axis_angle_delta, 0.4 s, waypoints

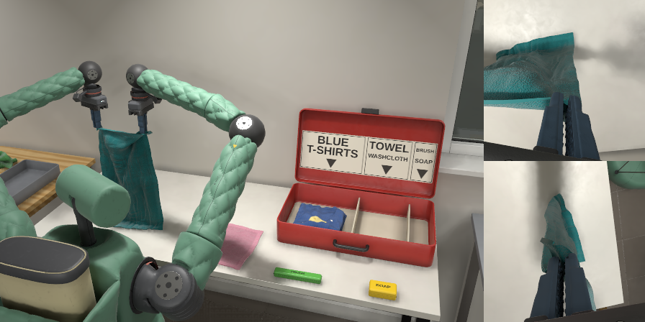R 666 162 449, -6 0 -100, -100 -1 6, 4. L 666 369 447, -5 0 -100, 34 94 -2, 5. Base. Camera -818 -755 1146, 85 30 -44, 32 -95 -3

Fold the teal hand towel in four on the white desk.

right position: 4.0 0.0 -2.7; rotation: 0.15 -0.99 -0.01 1.2; gripper: 0.0
left position: 4.0 0.1 -2.7; rotation: 0.09 -1.00 0.02 1.0; gripper: 0.6
base: 0.0 0.0 0.0
